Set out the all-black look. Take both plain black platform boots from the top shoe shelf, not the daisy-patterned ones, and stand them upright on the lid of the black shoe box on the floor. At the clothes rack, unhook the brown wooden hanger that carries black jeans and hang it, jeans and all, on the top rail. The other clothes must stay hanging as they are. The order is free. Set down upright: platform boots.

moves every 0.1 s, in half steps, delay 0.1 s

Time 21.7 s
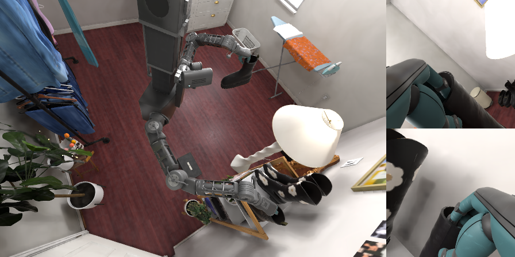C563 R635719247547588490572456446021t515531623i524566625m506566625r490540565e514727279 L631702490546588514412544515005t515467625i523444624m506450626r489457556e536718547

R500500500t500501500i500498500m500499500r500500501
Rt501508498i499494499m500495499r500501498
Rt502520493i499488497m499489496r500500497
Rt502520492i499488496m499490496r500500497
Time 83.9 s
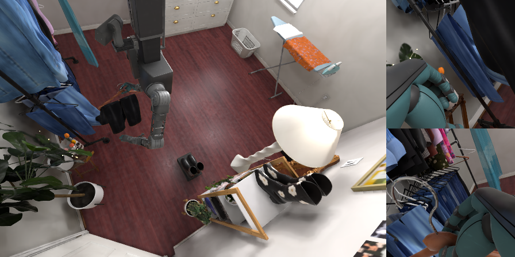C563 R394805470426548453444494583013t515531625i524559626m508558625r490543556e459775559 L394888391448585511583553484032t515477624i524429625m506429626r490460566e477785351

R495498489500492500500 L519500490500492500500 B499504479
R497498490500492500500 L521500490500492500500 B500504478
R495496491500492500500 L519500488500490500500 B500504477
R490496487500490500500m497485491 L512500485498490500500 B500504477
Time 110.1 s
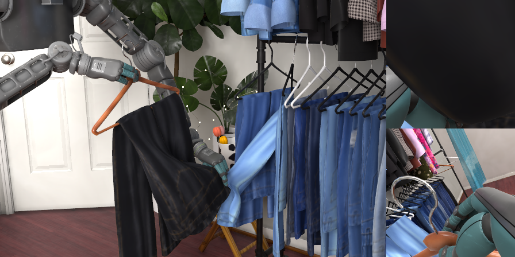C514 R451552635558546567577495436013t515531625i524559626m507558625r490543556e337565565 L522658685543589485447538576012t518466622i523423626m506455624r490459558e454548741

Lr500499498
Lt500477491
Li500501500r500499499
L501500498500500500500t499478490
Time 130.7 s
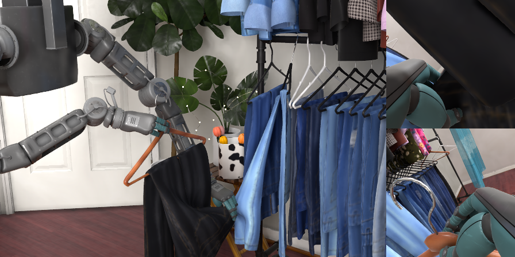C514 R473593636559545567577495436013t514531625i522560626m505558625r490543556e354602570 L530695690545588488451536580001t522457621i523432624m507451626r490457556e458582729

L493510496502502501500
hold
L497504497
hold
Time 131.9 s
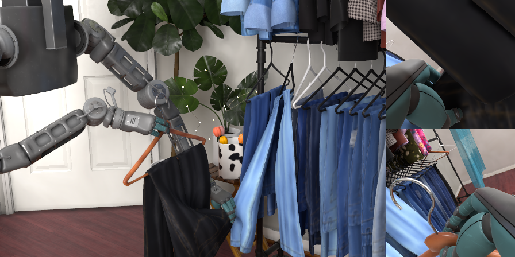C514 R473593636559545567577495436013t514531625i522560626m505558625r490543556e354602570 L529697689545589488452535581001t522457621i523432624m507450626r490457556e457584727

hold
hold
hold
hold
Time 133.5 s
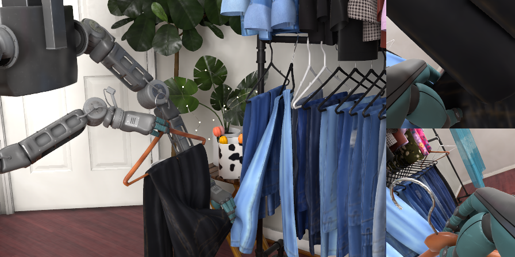C514 R473593636559545567577495436013t514531625i522560626m505558625r490543556e354602570 L529697689545589488452535581001t522457621i523432624m507450626r490457556e457584727

hold
hold
hold
hold
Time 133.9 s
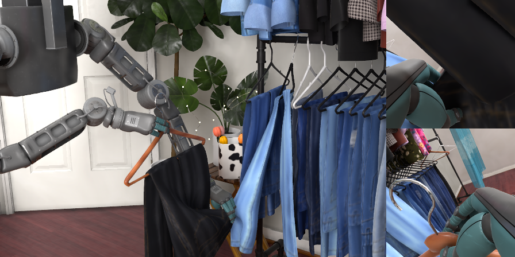C514 R473593636559545567577495436013t513531625i522559626m505558626r490543556e354602570 L529697689545589488452535581001t522457621i523432624m507450626r490457556e457584727

hold
hold
hold
hold
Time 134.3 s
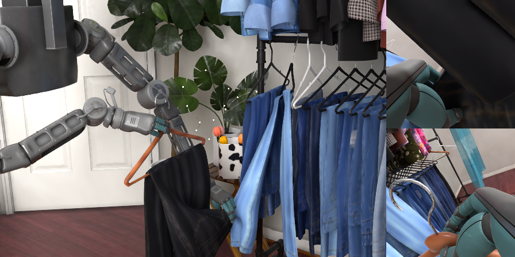C514 R473593636559545567577495436013t513531625i522559626m505558626r490543556e354602570 L529697689545589488452535581001t522457621i523432624m507450626r490457556e457584727

hold
hold
hold
hold
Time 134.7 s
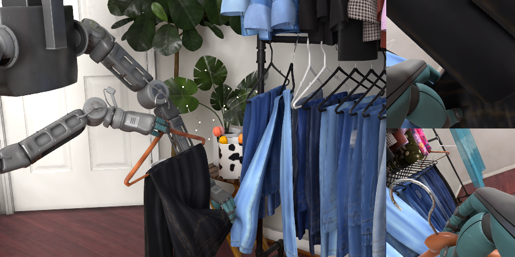C514 R473593636559545567577495436013t513531625i522559626m505558626r490543556e354602570 L529697689545589488452535581001t522457621i523432624m507450626r490457556e457584727

hold
R497488497 L496494499
R493476496 L494482498498498499500
R493462496500498500500 L496468499
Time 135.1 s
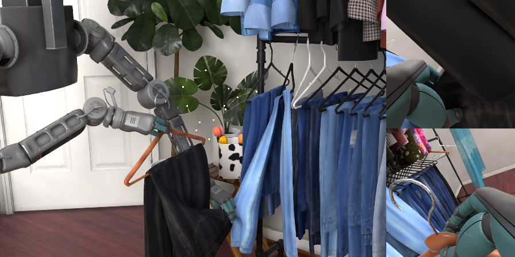C514 R472593636559545567577495436013t513531625i522559626m505558626r490543556e354602570 L529696689545589488452535581001t522457621i523432624m507450626r490457556e458583728

R493454496 L496458499498498501500
R493450496500498500500 L499450498498498501500
R493450496500496500500e521490483 L501448498498498501500e517454544
R493450496e522490481 L500450500498498501500
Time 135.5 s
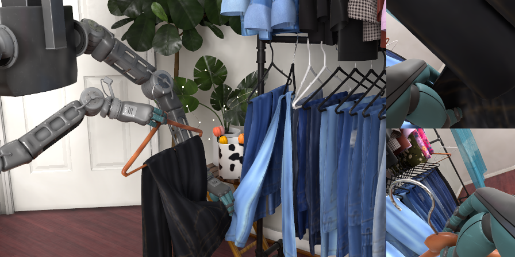C514 R471584636558546568577495437013t513531625i522559626m505558626r490543556e357601569 L528688688544589487451536580000t522456621i523432624m507450627r490457556e462575738

R493450496501498498500e522492487 L499450498498498501500
R493450496501498498500 L499450498498498501500
R492448498500498500500 L498450499498498501500
R493450496500498500500 L498450499498498501500
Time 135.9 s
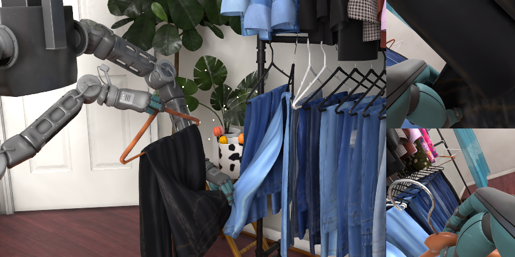C514 R469575635557545569579495439013t513531625i522559626m505558626r490543556e361599566 L527678688544589487450537578000t522456621i523432624m507450627r490457556e464566747

R493450496500498500500 L499450496496498499500
R493450496500496500500t507531487m501488494 L499452498498498499500
R493450496e529488491 L499452498498498501500
R495460497e525488492 L501460498498498501500
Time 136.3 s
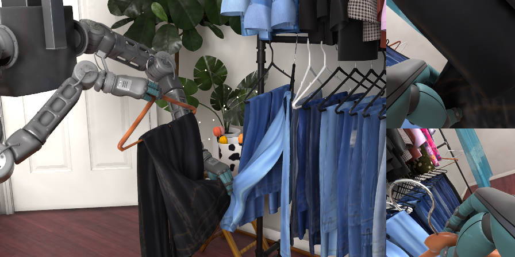C514 R467564635555546570580495441013t513531625i522559626m505558626r490543556e367598565 L526667688544589486448538577000t522456621i523432624m507450627r490457556e463559754

R497470497 L500472500
R498482499 L500486500
R498492499
hold
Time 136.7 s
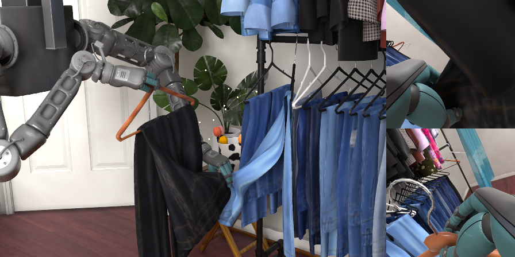C514 R466558635554546571581495441013t514531625i523559626m507559626r490543556e371596564 L526661687543589485447538576000t522456621i523432624m507450627r490457556e463555758

hold
hold
hold
L502498501
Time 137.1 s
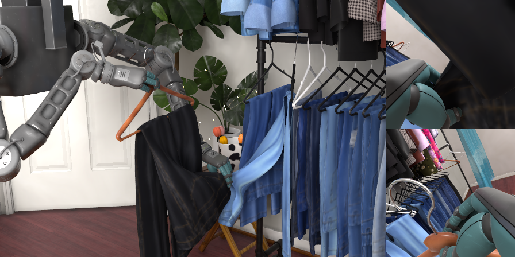C514 R466558635554546571581495441013t514531625i523559626m507559626r490543556e371596564 L526661687543589485448538576000t522456621i523432624m507450627r490457556e463555758

L504498501
hold
hold
hold
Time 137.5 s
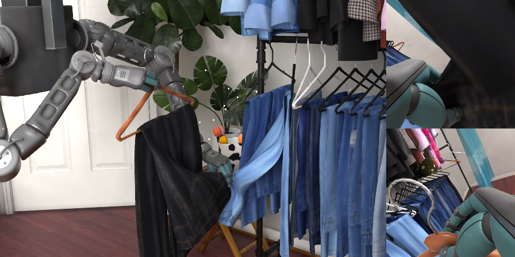C514 R466558635554546571581495441013t514531625i523559626m507559626r490543556e371596564 L526661687543589485448538576000t522456621i523432624m507450627r490457556e463555758

hold
Lt497486493i500499500m498515491
Lt495505501i500492501m500495498r500501504
Lt493530504i501482501m500474500r500503507
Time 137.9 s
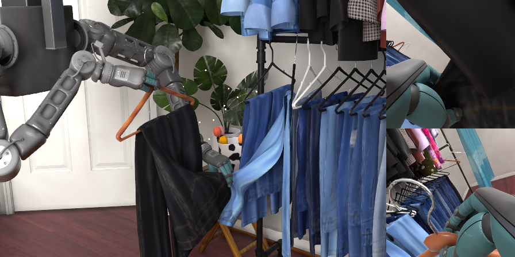C514 R466558635554546571581495441013t514531625i523559626m507559626r490543556e371596564 L526661687543589485448538576000t522456621i523431624m507450627r490457556e463555758

Lt494540504i501480501m500462499r500501506
Lt496536501m499469499r500501506
Rt507531487i498482492m498487493 L500500500t499518499m500482498r500500504
hold
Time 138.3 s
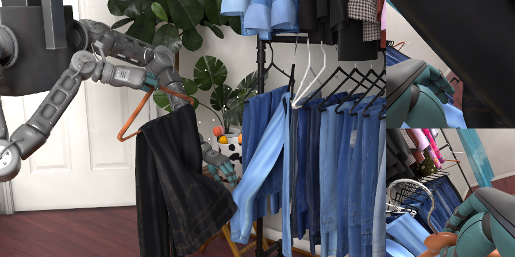C514 R466558635554546571581495441013t514531625i523559626m507559626r490543556e371596565 L527660688543589485447538576062t516491625i524411625m506416626r490459563e463555758

Lm500497500
hold
hold
L500496500
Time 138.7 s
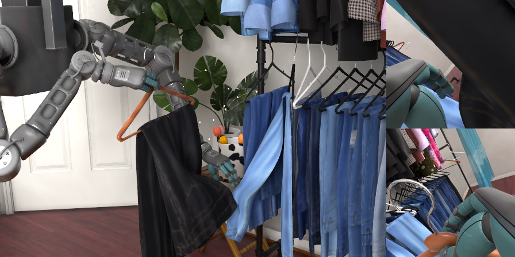C514 R466558635554546571581495441013t514531625i524559626m505558625r490543556e371596564 L526660688543589485447538576073t515497624i524410625m506409625r490460566e463555758

L498488499
L496476501t500501500i500499500m500499500
L493466502
L493460502t500502500i500498500m500498500e494470523
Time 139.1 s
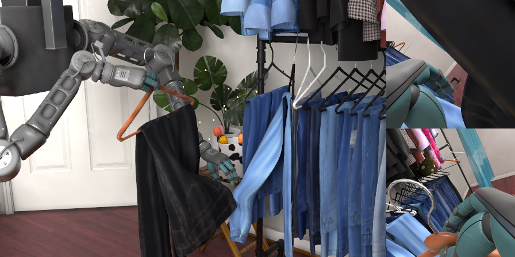C514 R466558635554546571581495441013t514531625i524559626m505558625r490543556e371596564 L526658688543589485447538576073t515497624i524409625m506409625r490460566e462553760

Rt508532487i496481492m500488494 L491458502e494470521
L491458502t500502500i500498500m500498500
L491458502
L491458504t500502500i500498500m500498500
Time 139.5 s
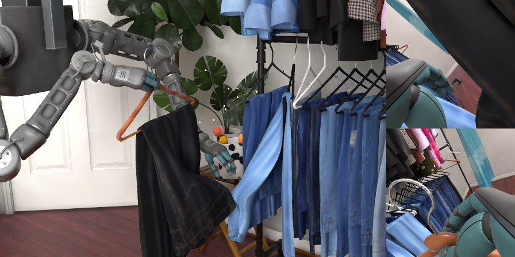C514 R466558635554546571581495441013t514531625i524559626m505558625r490543556e371596564 L524649688543589485447538576077t515499624i524407625m506407625r490460566e460547765

L493458504m500499500
L493458502t500502500i500498500m500498500
L493458502m500499500
L494462500m500499500
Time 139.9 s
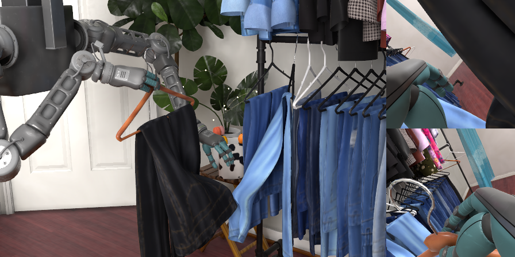C514 R466558635554546571581495441013t514531625i524559626m505558625r490543556e371596564 L522642689543589485447538576080t515501624i524406625m506405625r490460566e457542770

L494472500
L496480501
hold
hold
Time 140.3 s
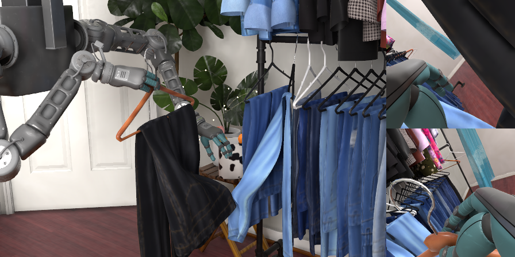C514 R466558635554546571581495441013t514531625i524559626m505558625r490543556e371596564 L520634690543589485447538576083t515502624i524405626m506404625r490460566e454539773

hold
hold
hold
hold
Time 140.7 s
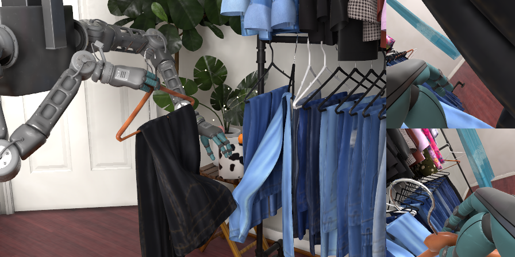C514 R466558635554546571581495441013t514531625i524559626m505558625r490543556e371596564 L520634690543589485447538576083t515502624i524405626m506404625r490460566e454539774

hold
hold
hold
hold
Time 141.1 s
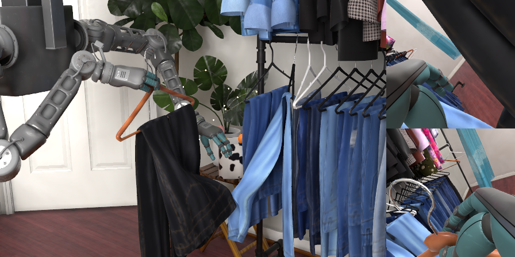C514 R466558635554546571581495441013t514531625i524559626m505558625r490543556e371596564 L520634690543589485447538576083t515502624i524405626m506404625r490460566e454539773

hold
hold
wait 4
Le493508504
hold
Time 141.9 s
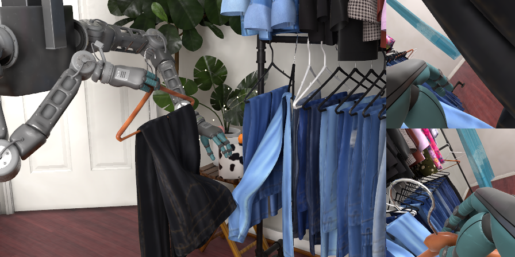C514 R466558635554546571581495441013t514531625i524559626m505558625r490543556e371596564 L520634690543589485448538576083t515502624i524405626m506404625r490460566e454539773

Le488514507
Le486518507
Rt508532487i496480491
Le488514505
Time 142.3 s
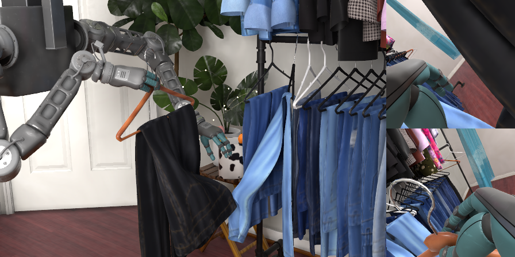C514 R466558635554546571581495441013t514531625i524559626m505558625r490543556e371596564 L520634690543589485447538576083t515502624i524405626m506404625r490460566e452542775

hold
Le486516507
hold
Le486516505
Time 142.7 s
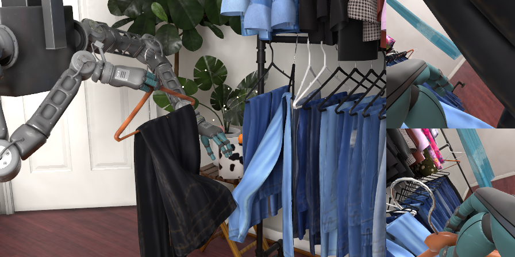C514 R466558635554546571581495441013t514531625i522560626m505558625r490543556e371596564 L520634690543589485447538576083t515502624i524405626m506404625r490460566e449544776

hold
Le487518503
Le484518504
Le484518504
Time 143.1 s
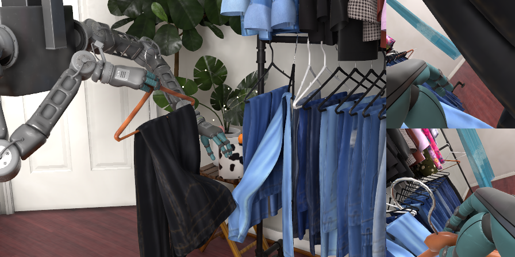C514 R466558635554546571581495441013t514531625i522560626m505558625r490543556e371596564 L521634690543589485448538576083t515502624i524405626m506404625r490460566e447547777

L504502499
L510508503
L519514507
L527524509
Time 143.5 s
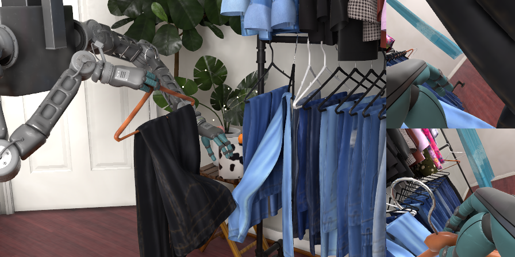C514 R466558635554546571581495441013t514531625i522560626m505558625r490543556e371596564 L521634690543589485447538576083t515502624i524405626m506404625r490460566e445550777

L530530510
L532530511
L532530513
L532528513
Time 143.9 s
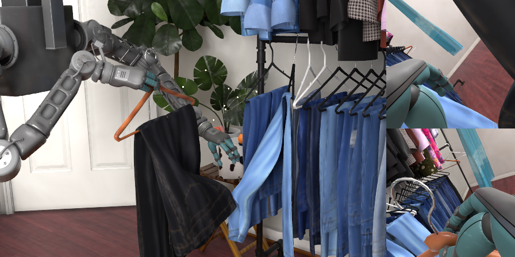C514 R466558635554546571581495441013t514531625i522560626m505558625r490543556e371596564 L527640692543589485448538576083t515502624i524405626m506404625r490460566e445556775

L532530513
L532530513
L530532510
L528532510
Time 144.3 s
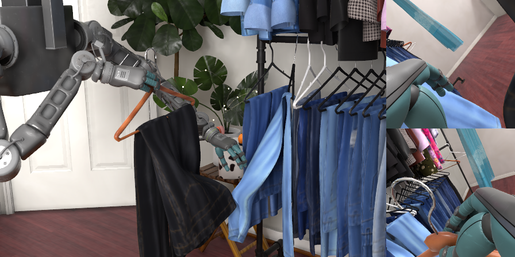C514 R466558635554546571581495441013t514531625i522560626m505558625r490543556e371596565 L535647696543589485447538576083t515502624i524405626m506404625r490460566e443566771

L525532507
L520532503
L516532500
L516532500
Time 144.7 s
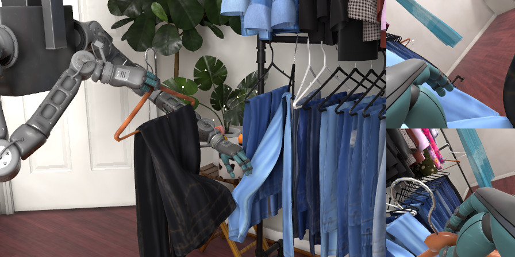C514 R466558635554546571581495441013t514531625i522560626m505558625r490543556e371596565 L540654697543589485447538576083t515502624i524405626m506404625r490460566e440576764

L515534500
L515532500
L515532500
Rt507532487i498480491 L515532500
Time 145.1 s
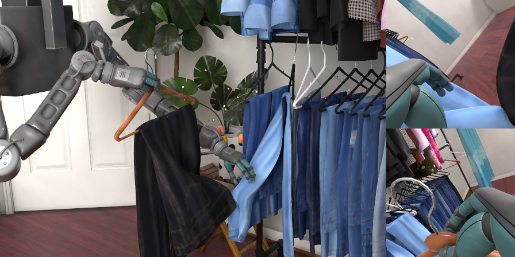C514 R466558635554546571581495441013t514531625i522560626m505558625r490543556e371596565 L543662697543589485447538576083t515502624i524405626m506404625r490460566e439584756

L513530499
L511524499
L509516498
hold
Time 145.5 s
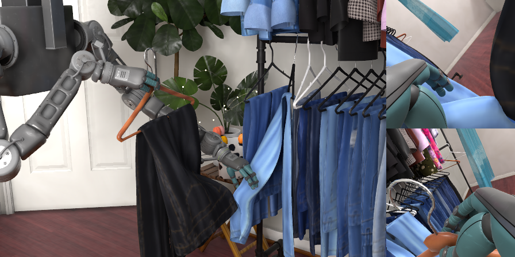C514 R466558635554546571581495441013t514531625i524559626m505558625r490543556e371596565 L545667697543589485447538576083t515502624i524405626m506404625r490460566e440588748

hold
Lt500493501i500504500m500505500
hold
Lt500494500i500504500m500505500
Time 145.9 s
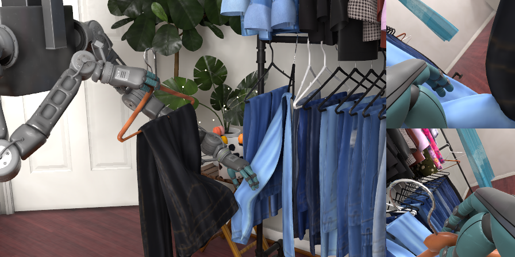C514 R466558635554546571581495441013t514531625i524559626m505558625r490543556e371596565 L545668697543589486447538576077t515499624i524407626m506407625r490460566e440589747

Lt500496500i500504500m500505500
Lt500497500i500505500m500505500
L500500500t500496500m500505500
Lt500496500i500505500m500505500
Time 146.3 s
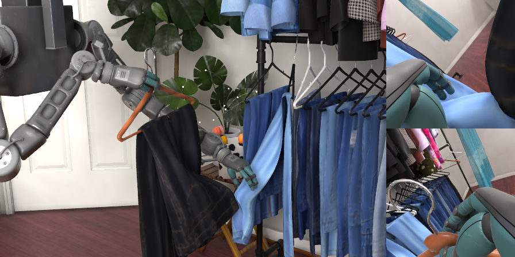C514 R466558635554546571581495441013t514531625i524559626m505558625r490543556e371596565 L545668697543589486447538576066t515494625i524412625m506413625r490460566e440589747

Li500505500m500505500
Lt500496500i500505500m500505500
Lt500496500i500505500m500505500
Lt500496500i500505500m500505500
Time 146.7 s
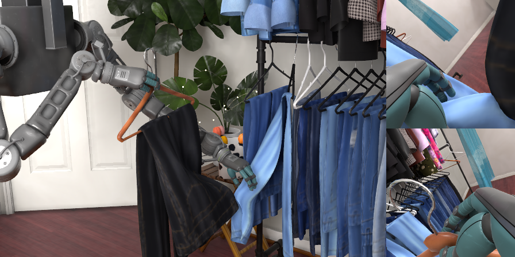C514 R466558635554546571581495441013t514531625i524559626m505558625r490543556e371596565 L545668697543589486447538576056t515490625i524418625m506419625r490460566e440589747

Lt500496500i500505500m500505500
Lt500496500i500505500m500505500
Lt500496500i500505500m500505500
Lt500496500i500505500m500505500
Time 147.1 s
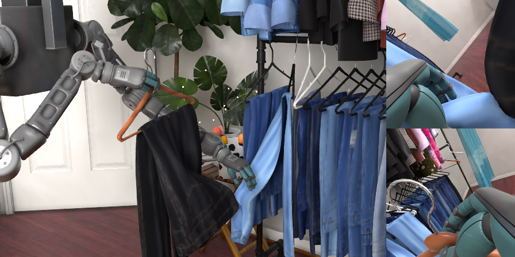C514 R466558635554546571581495441013t514531625i524559626m505558625r490543556e371596565 L545668697543589486447538576046t515485625i524424626m506425625r490460566e440589747

Rt508532487i496479491 Lt500495500i500505500m500505500
Lt500495500i500505500m500505500
Ri494479490 Lt500495500i500505500m500506500
Ri489480489 Lt500495500i500505500m500506500
